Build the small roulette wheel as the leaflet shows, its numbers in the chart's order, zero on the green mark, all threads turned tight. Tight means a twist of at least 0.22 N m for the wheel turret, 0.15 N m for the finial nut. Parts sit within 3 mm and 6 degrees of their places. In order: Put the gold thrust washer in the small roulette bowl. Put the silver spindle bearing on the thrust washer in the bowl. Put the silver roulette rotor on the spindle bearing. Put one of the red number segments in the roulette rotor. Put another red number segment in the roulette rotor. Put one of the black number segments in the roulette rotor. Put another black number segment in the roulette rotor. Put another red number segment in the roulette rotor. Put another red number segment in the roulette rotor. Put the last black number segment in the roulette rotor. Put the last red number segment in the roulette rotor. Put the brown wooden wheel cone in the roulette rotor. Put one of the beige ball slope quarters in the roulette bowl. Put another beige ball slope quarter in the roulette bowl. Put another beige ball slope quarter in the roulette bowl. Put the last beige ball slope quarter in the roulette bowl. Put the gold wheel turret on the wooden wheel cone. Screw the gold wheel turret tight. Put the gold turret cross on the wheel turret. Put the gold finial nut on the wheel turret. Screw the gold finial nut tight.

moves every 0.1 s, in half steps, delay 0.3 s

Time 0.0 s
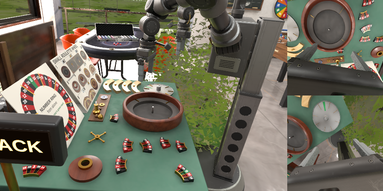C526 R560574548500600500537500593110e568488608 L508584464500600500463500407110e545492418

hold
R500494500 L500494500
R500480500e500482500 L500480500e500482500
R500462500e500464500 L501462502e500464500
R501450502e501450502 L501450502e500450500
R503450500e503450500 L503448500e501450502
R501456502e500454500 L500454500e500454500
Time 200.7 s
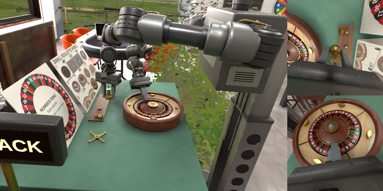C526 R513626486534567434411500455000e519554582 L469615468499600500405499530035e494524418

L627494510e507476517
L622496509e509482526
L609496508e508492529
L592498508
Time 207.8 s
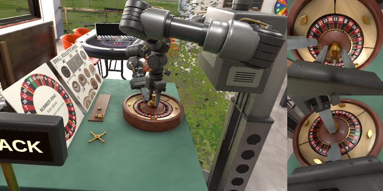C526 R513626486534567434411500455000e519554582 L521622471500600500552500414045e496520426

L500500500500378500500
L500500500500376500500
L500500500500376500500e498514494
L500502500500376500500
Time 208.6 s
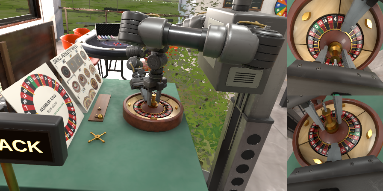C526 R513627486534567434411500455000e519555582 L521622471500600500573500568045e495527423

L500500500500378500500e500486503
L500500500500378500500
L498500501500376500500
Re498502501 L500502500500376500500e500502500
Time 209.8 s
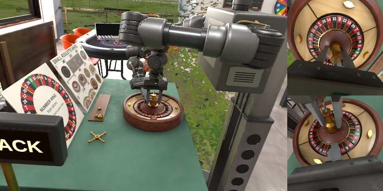C526 R513627486534567434411500455000e519554582 L521621471500600500400500498045e495527423

R498500501500500500500 L498498501500472500500
hold
hold
L500500500500500500460
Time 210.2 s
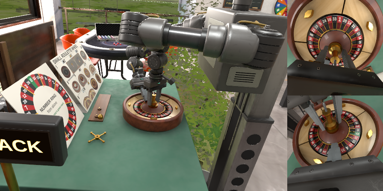C526 R513627486534567434411500455000e519555582 L521621471500600500424500435045e495528423

L500500500500500500460
L500500500500500500460
L500500500500502500464
L500500500500504500500
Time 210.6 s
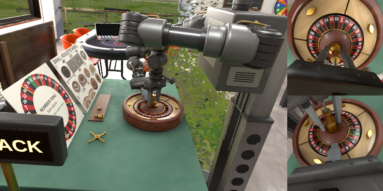C526 R513627486534567434411500455000e520555582 L521621471500600500429500429045e495528423

L500502500500524500500
L500502500500548500500
L500502500500582500500e503480508
L500502500500606500500
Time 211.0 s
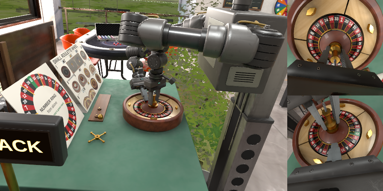C526 R513627486534567434411500455000e520555582 L521621471500600500429500430035e495528423

L500502500500620500500
L500502500498622501500
L500502500498624501500
L500502500500624500500e507478513
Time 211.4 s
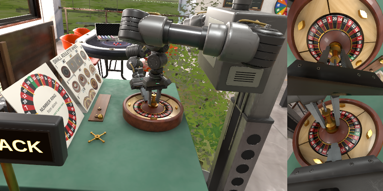C526 R513626486534567434411500455000e520555582 L521621471500600500404500472035e495525424

L500502500500624500500
L500502500500622500500
L500502500501624502500
L500502500501624502500e507478510
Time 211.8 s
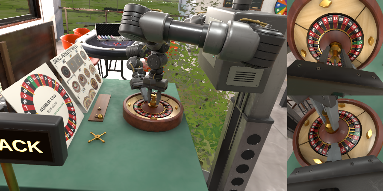C526 R513626486534567434411500455000e520555582 L521621471501600500415501552035e496522425

L500502500501624502500
L500502500500622500500
L500502500500622500500e498502497
L500502500500622500500
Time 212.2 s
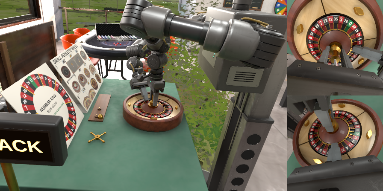C526 R513626486534567434411500455000e520555582 L521622471500600500472501596035e497517427

L500502500500622500500
L500502500500622500500e498500497
L500502500500624500500
L500502500500624500500
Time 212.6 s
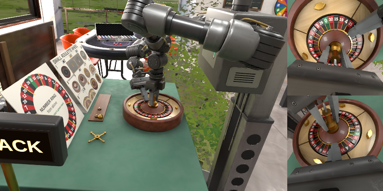C526 R513626486534567434411500455000e520555582 L521622471500600500561501579035e498516428

L500502500500624500500e498508497
L500502500500622500500
L500502500500622500500
L500502500500624500500e499500498
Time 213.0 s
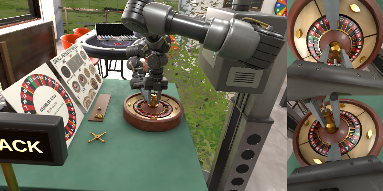C526 R513626486534567434411500455000e520555582 L521622471500600500600500508035e498515428

L500502500500624500500e497510495
L500502500500624500500
L500502500500622500500
L500502500501620502500
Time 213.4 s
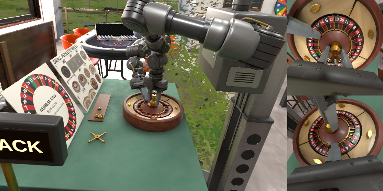C526 R513626486534567434411500455000e520555582 L521622471500600500580500440035e498515428

L500502500500600500500
L500502500500574500500
L500502500500542500500
hold
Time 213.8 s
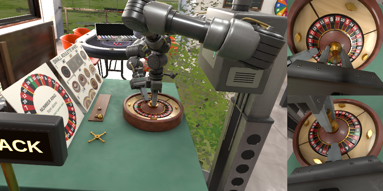C526 R513626486534567434411500455000e520555582 L521622471500600500498500400035e498514429

hold
hold
L500502500500500500510
hold
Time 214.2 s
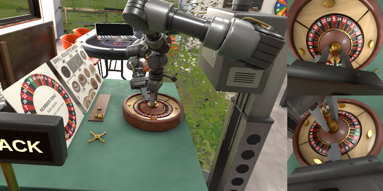C526 R513626486534567434411500455000e520555582 L521622471500600500464500407035e499513430

hold
hold
L500500500500486500500
L500500500500464500500
L500500500500434500500
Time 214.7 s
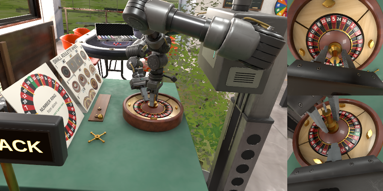C526 R513626486534567434411500455000e520555582 L521622471500600500463500407045e499513430

L500500500500404500500
L500500500500384500500e493516490
L498500501501378502500
L500500503501378502500
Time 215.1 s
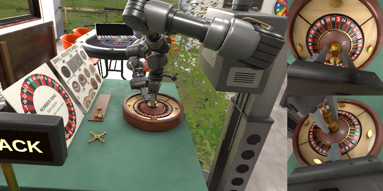C526 R513627486534567434411500455000e520555582 L521622471500600500478500402045e499514429

L501500502500378500500
L500500500500378500500
L500500500500378500500
L499500498501378502500e496516491
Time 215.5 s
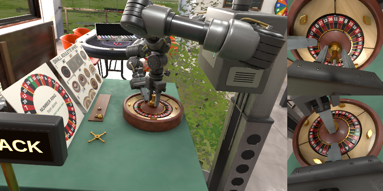C526 R513626486534567434411500455000e520555582 L521622471500600500552500415045e497518427

L500500500500378500500
L500500500500376500500
L500500500500378500500
L500500500500378500500
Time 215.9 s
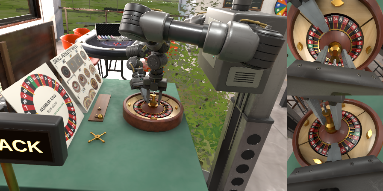C526 R513627486534567434411500455000e520555582 L521622471500600500598500481045e496522425

L501500502500378500500
Re500498500 L500500500500376500500e499512498
L500500500500376500500e503492505
L500500500498378501500
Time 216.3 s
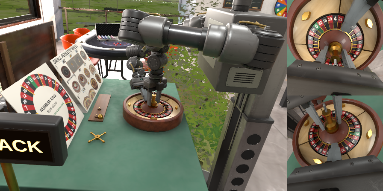C526 R513627486534567434411500455000e520555582 L521622471500600500573500568045e495526423

Re500498500 L500500500500378500500e501502502
L501502502500378500500e501504502
L497500500500376500500e502488503
L500500500500378500500
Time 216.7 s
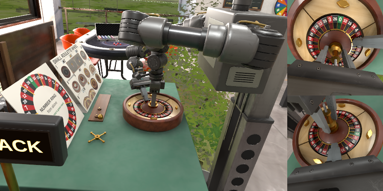C526 R513626486534567434411500455000e520555582 L521622471500600500508500600045e495527423

L500500500500378500500
L500500500500378500500e500498500
L500500500500376500500e501486504
L500500500500378500500
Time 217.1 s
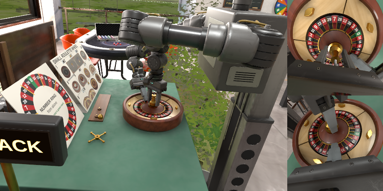C526 R513627486534567434411500455000e519555582 L521622471500600500431500573045e495527423

L501500502500378500500
L500502500500390500500
L499500498500410500500
L500500500500442500500e499504498
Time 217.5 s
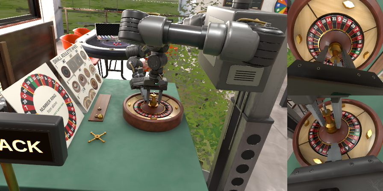C526 R513626486534567434411500455000e520554582 L521622471500600500401500488045e495526423

L500500500500472500500
hold
hold
hold
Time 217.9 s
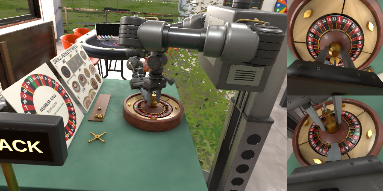C526 R513627486534567434411500455000e520554582 L521622471500600500427500432045e495530422

L500500500500502500460
L500500500500500500460
L500500500500500500460
L500500500500500500464
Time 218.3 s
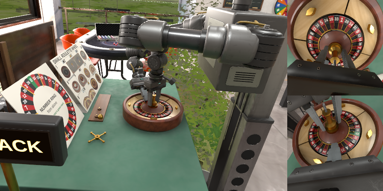C526 R513627486534567434411500455000e520555582 L521622471500600500429500429045e495530422

L500500500500504500500
L500500500500524500500
L500500500500550500500
L500500500500582500500
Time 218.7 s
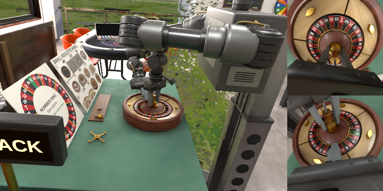C526 R513627486534567434411500455000e520555582 L521622471500600500429500430035e495530422

L501500502498604501500
L501500502498618501500e504478512
L500500500500622500500
L500500500500622500500
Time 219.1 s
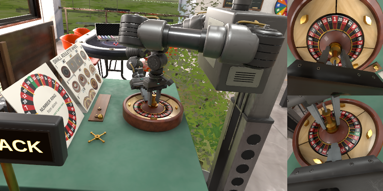C526 R513627486534567434411500455000e520555582 L521622471500600500411500455035e495529422

L500500500500624500500e504478509
L500500500500624500500
L500500500500624500500
L501500502501624502500e507476513
